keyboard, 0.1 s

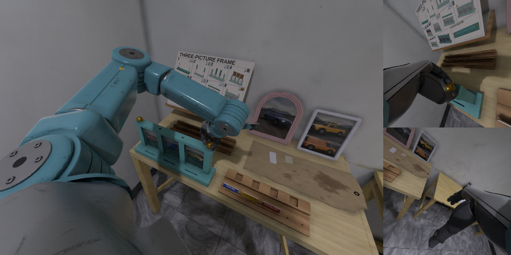R 468 322 -133, 0 100 0, 77 0 64, 96, tips 15 -12 123, 21 106 124, 4 106 125. L 68 411 402, 0 100 0, 39 0 -92, 22, tips 16 -29 124, 21 -65 125, 4 -66 124. Base. Head 51 39. Camera 605, 0 63 77, 100 0 0

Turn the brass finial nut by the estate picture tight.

L> e11 x16
